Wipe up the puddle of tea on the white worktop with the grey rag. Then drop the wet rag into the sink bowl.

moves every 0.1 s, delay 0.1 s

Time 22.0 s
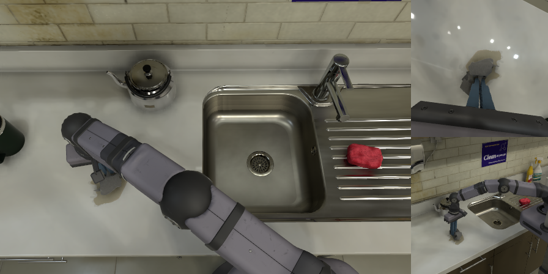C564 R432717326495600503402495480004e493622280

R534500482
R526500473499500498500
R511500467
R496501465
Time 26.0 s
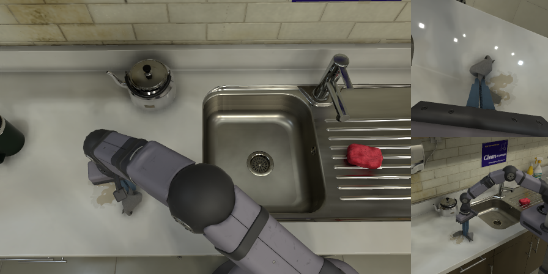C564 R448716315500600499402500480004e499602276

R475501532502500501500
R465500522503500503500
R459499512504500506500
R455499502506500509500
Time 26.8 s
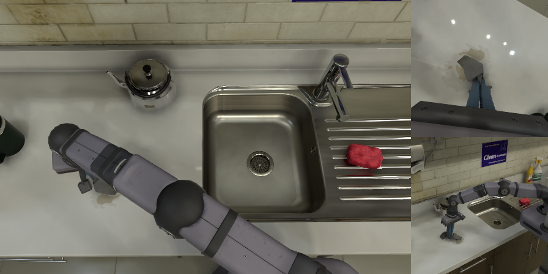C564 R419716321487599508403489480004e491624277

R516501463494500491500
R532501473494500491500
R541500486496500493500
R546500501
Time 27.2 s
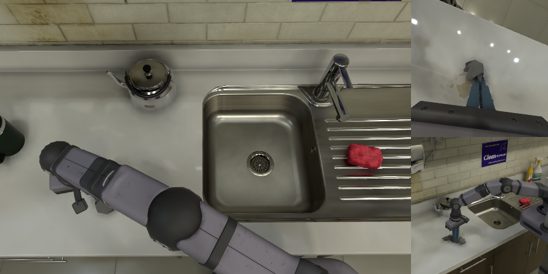C564 R427717308498600502402498480004e489618272

R546501512
R544501520499500499500
R542500524
R540500526
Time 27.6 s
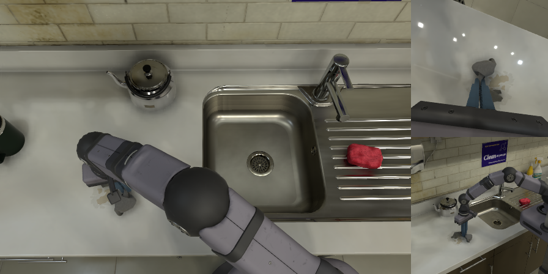C564 R446717314499600500402499480004e497604275

R538501524
R531501519
R521500514
R510500507
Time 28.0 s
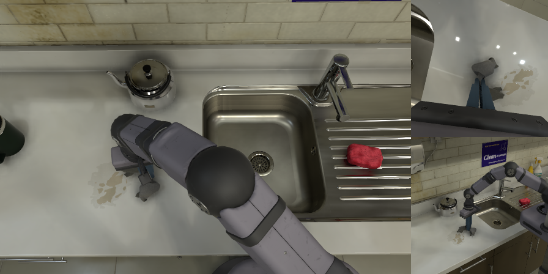C564 R461717323499600500402499480004e505599281

hold
R500500500
hold
hold
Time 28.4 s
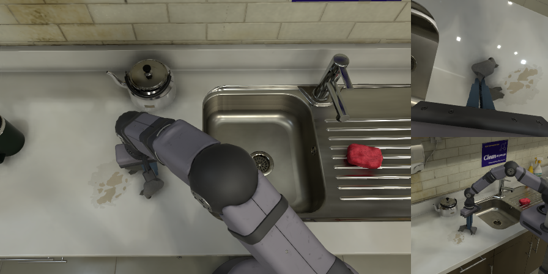C564 R462717324500600500402500480004e506599282

R492501495
R484501490
R476500485
R473500483
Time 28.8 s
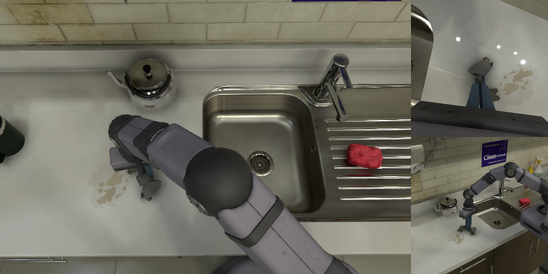C564 R458717321500600500402500480004e504600280

R471500482
R472501481
R478501477
R483500472
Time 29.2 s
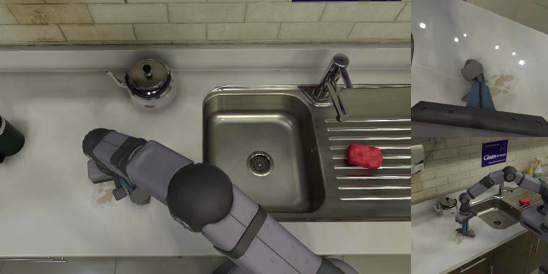C564 R447717314501600500402501480004e499603276

R484500471
R480500475
R474500483
R470500493
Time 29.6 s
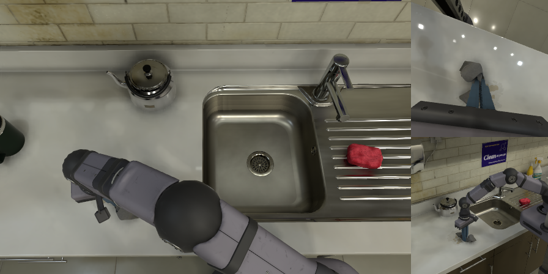C564 R438717302500600500402500480004e495604270

R470500505
R472500516500500502500
R481500526501500503500
R492500532502500503500
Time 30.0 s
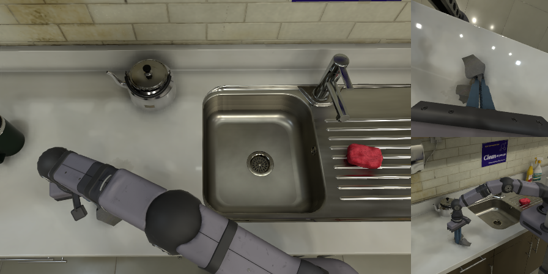C564 R426717305499600500402499480004e489616270

R504500532
R515500528
R525500518499500499500
R531500506499500497500
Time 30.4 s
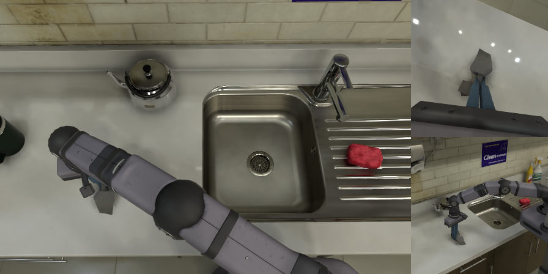C564 R429717318497600501402498480004e491622276

R529500491
R522500478
R509500470499500499500
R496500470
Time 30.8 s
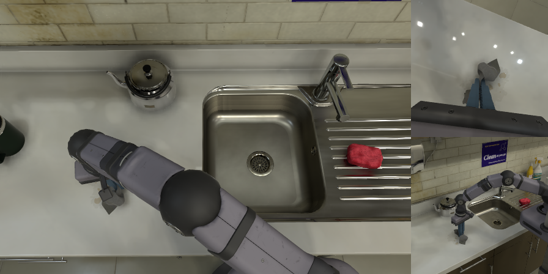C564 R440717313499600501402500480004e495609276

R482500479
R475500492
R487501508
R502501523
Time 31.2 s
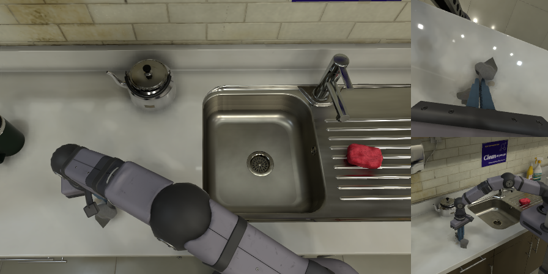C564 R432717306501600500402501480004e492610272

R510499530
R508500529501500501500
R491500520502500502500
R476500508502500502500
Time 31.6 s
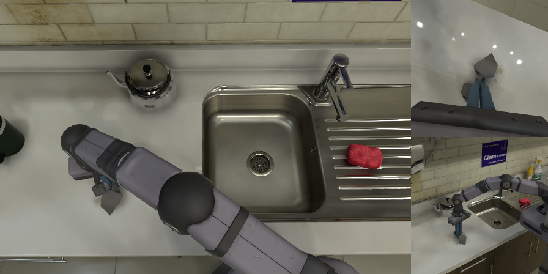C564 R435717317499600500402499480004e493614277

R472500492502500502500
R476500479
R488500469500500500500
R500500466498500498500
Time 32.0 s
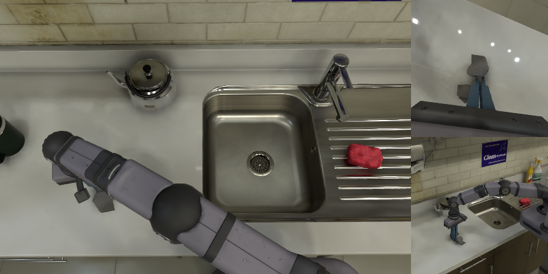C564 R424717312497600502402498480004e490622275

R513500470498500498500
R524500476498500498500
R532500488
R535500500
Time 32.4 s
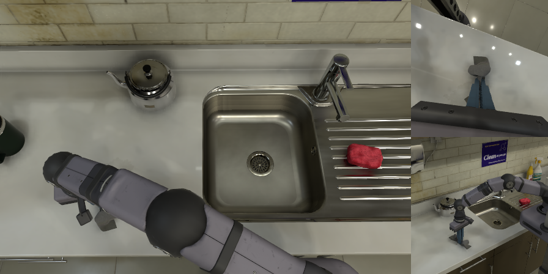C564 R431717301499600500402500480004e491611269

R531500514
R524500524
R513501532
R502501535
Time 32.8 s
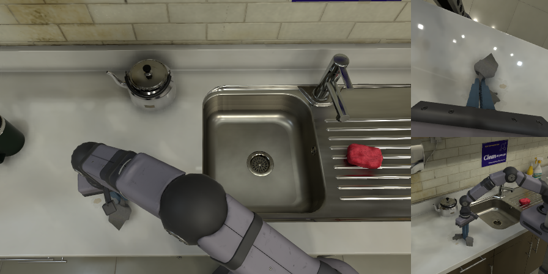C564 R443717308500600499402500480004e496603272

R489500532501500500500
R478500527
R470500515502500502500
R465500503502500503500
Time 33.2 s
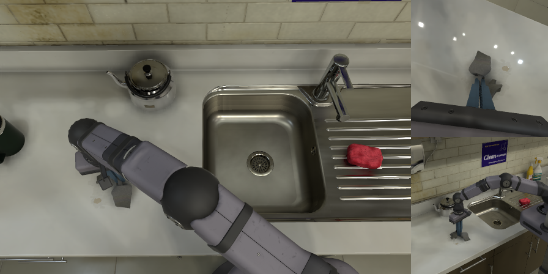C564 R437717320500600500402500480004e495614279

R466499489502500503500
R473500477502500502500
R484500469500500501500
R497500465498500498500
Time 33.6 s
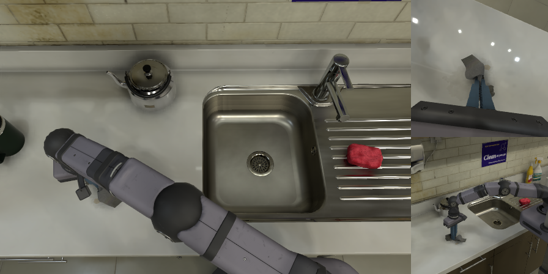C564 R424717314497600503402497480004e490623275

R512500468498500497500
R524500475
R532500489499500499500
R536500502
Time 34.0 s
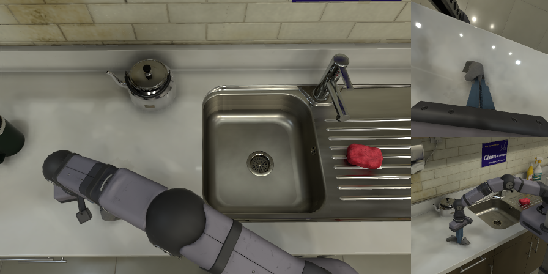C564 R431717302499600501402499480004e490611270

R535501514
R533501519
R532500521
R532500521
